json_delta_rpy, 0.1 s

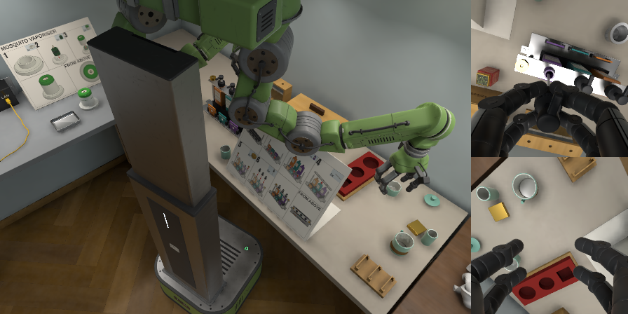R 229 -579 236, 0 0 -100, -65 76 0, 56, tips 18 -36 146, 18 36 147, -18 36 147, -18 -36 146. L 399 65 270, 0 1 -100, -1 100 1, 1, tips 19 7 146, 18 -10 147, -18 -14 146, -18 11 147. Base. Camera -528 -538 1039, 54 38 -75, 57 -82 -1

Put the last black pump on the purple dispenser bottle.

{"right": {"position": {"x": -0.4, "y": 0.2, "z": 0.2}, "grip": 0.45}, "left": {"position": {"x": -1.1, "y": 0.6, "z": -1.7}, "rotation": {"roll": -0.2, "pitch": 0.2, "yaw": 0.0}, "grip": 0.00}}
